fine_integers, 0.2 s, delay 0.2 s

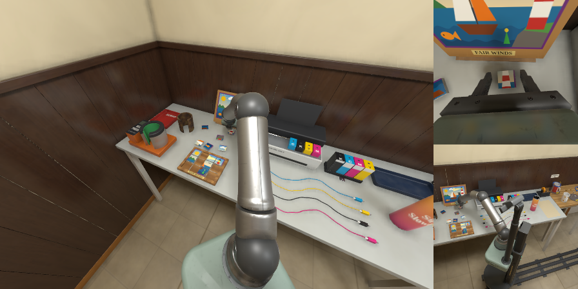R 710 -263 54, 44 -37 -82, -65 -76 0, 63. Base. Head -21 45. Camera 8 121 678, 66 -25 -71, -36 -93 0
71011,-26264,5414,26407,-9674,8361,6305,0,0,0,-3668,7883

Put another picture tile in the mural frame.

70996,-26261,4586,26406,-9652,8357,6305,-11,-9,-1,-3673,7882
